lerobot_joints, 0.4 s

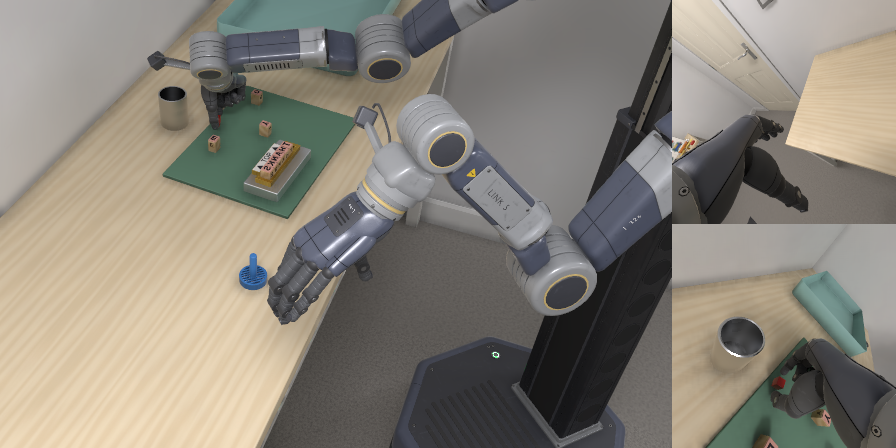R joints 40 49 -28 36 -15 -89 101, 476 -572 31, 0 0 -100, -51 -86 0, 16, tips 15 25 124, 15 69 126, 6 44 74, -10 40 66, -22 39 60. L joints -7 46 -6 90 -3 -100 11, 584 119 271, 0 0 -100, -100 0 0, 96, tips 15 12 123, 21 -106 124, 4 -106 125, -13 -107 122, -28 -104 102. Torso joints 650. Base. Camera 900 698 985, -36 -64 -68, -90 44 7
{"right_j1.pos": 39.7, "right_j2.pos": 49.3, "right_j3.pos": -28.3, "right_j4.pos": 36.3, "right_j5.pos": -15.2, "right_j6.pos": -88.5, "right_j7.pos": 100.6, "right_grip.pos": 17, "right_thumb_x.pos": 14.9, "right_thumb_y.pos": 25.0, "right_thumb_z.pos": 124.2, "right_index_x.pos": 15.0, "right_index_y.pos": 68.7, "right_index_z.pos": 125.5, "right_middle_x.pos": 6.4, "right_middle_y.pos": 43.7, "right_middle_z.pos": 73.9, "right_ring_x.pos": -9.8, "right_ring_y.pos": 39.9, "right_ring_z.pos": 65.9, "right_little_x.pos": -21.5, "right_little_y.pos": 39.1, "right_little_z.pos": 59.7, "left_j1.pos": -6.8, "left_j2.pos": 46.3, "left_j3.pos": -5.8, "left_j4.pos": 90.5, "left_j5.pos": -3.3, "left_j6.pos": -100.3, "left_j7.pos": 10.6, "left_grip.pos": 100, "left_thumb_x.pos": 15.0, "left_thumb_y.pos": 12.0, "left_thumb_z.pos": 123.1, "left_index_x.pos": 21.1, "left_index_y.pos": -105.7, "left_index_z.pos": 124.2, "left_middle_x.pos": 4.0, "left_middle_y.pos": -106.2, "left_middle_z.pos": 125.3, "left_ring_x.pos": -12.6, "left_ring_y.pos": -106.9, "left_ring_z.pos": 121.5, "left_little_x.pos": -28.2, "left_little_y.pos": -104.4, "left_little_z.pos": 102.2, "t1.pos": 650.0, "forward.pos": 0.0, "left.pos": 0.0, "turn_left.pos": 0.0}

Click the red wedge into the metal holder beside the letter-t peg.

{"right_j1.pos": 39.8, "right_j2.pos": 49.2, "right_j3.pos": -28.3, "right_j4.pos": 36.5, "right_j5.pos": -15.2, "right_j6.pos": -88.5, "right_j7.pos": 100.6, "right_grip.pos": 10, "right_thumb_x.pos": 14.9, "right_thumb_y.pos": 29.0, "right_thumb_z.pos": 124.2, "right_index_x.pos": 15.0, "right_index_y.pos": 63.7, "right_index_z.pos": 125.5, "right_middle_x.pos": 6.4, "right_middle_y.pos": 43.9, "right_middle_z.pos": 74.0, "right_ring_x.pos": -9.9, "right_ring_y.pos": 40.0, "right_ring_z.pos": 66.1, "right_little_x.pos": -20.8, "right_little_y.pos": 38.9, "right_little_z.pos": 59.4, "left_j1.pos": -6.8, "left_j2.pos": 46.3, "left_j3.pos": -5.8, "left_j4.pos": 90.5, "left_j5.pos": -3.3, "left_j6.pos": -100.3, "left_j7.pos": 10.6, "left_grip.pos": 100, "left_thumb_x.pos": 15.0, "left_thumb_y.pos": 12.0, "left_thumb_z.pos": 123.1, "left_index_x.pos": 21.1, "left_index_y.pos": -105.7, "left_index_z.pos": 124.2, "left_middle_x.pos": 4.0, "left_middle_y.pos": -106.2, "left_middle_z.pos": 125.3, "left_ring_x.pos": -12.6, "left_ring_y.pos": -106.9, "left_ring_z.pos": 121.5, "left_little_x.pos": -28.2, "left_little_y.pos": -104.4, "left_little_z.pos": 102.2, "t1.pos": 650.0, "forward.pos": -0.2, "left.pos": 0.1, "turn_left.pos": 0.0}
